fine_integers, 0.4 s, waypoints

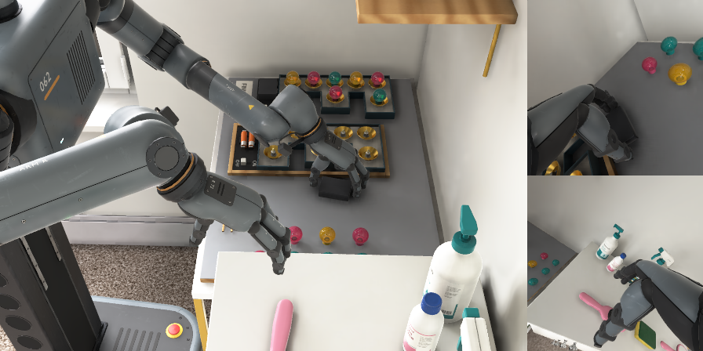R 450 -240 1162, -1 -1 -100, 100 1 -1, 96, tips 17 -13 122, 29 106 123, 6 107 125, -18 107 121. L 567 210 817, 0 -1 -100, -100 10 0, 80, tips 17 2 124, 28 -95 125, 6 -95 125, -13 -40 67. Camera 586 -766 1850, -13 68 -72, 99 15 -3
44966,-24050,116245,-22139,-22255,229,9600,1685,-1272,12193,2907,10604,12347,560,10708,12459,-1798,10687,12105,56714,20953,81707,21040,-23252,30,8005,1689,158,12373,2795,-9482,12512,560,-9513,12472,-1310,-4020,6679

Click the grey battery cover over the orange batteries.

44934,-24092,116248,-22102,-22292,228,9600,1682,-1267,12195,2905,10593,12351,560,10697,12462,-1797,10676,12109,56727,20934,81758,20899,-23406,40,6786,1689,-342,12373,2745,-9172,12512,560,-8963,12472,-1309,-4018,6596
